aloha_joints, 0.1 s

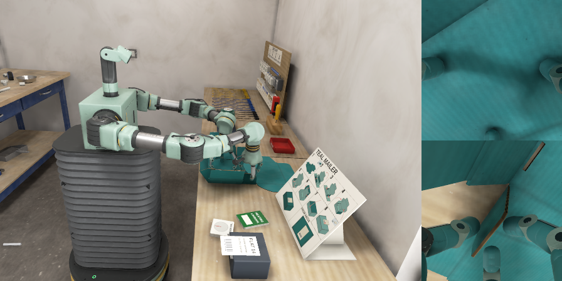R joints 87 19 -80 54 -124 102 93, 666 -126 59, 10 18 -98, -2 98 18, 27, tips 0 -22 146, 18 10 147, -19 11 146. L joints 82 11 -81 78 -139 117 116, 547 18 17, 0 -1 -100, 0 100 -1, 100, tips 0 58 147, 51 -28 146, -50 -28 146. Torso joints 254. Base. Camera 422 -1215 721, 4 91 -42, 100 -2 6
[1.427, 0.196, -1.409, 1.354, -2.424, 2.042, 2.023, 0.70, 0.000, 0.058, 0.147, 0.051, -0.028, 0.146, -0.050, -0.028, 0.146, 1.524, 0.324, -1.402, 0.948, -2.161, 1.778, 1.622, 0.19, 0.000, -0.022, 0.146, 0.018, 0.010, 0.147, -0.019, 0.011, 0.146, 0.254, 0.000, 0.000, 0.000]

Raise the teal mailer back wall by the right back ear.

[1.401, 0.192, -1.421, 1.347, -2.439, 2.022, 2.030, 0.71, 0.000, 0.058, 0.146, 0.049, -0.030, 0.148, -0.052, -0.030, 0.147, 1.518, 0.322, -1.402, 0.936, -2.160, 1.772, 1.615, 0.13, 0.000, -0.017, 0.146, 0.015, 0.009, 0.147, -0.015, 0.009, 0.146, 0.253, 0.000, 0.000, 0.000]
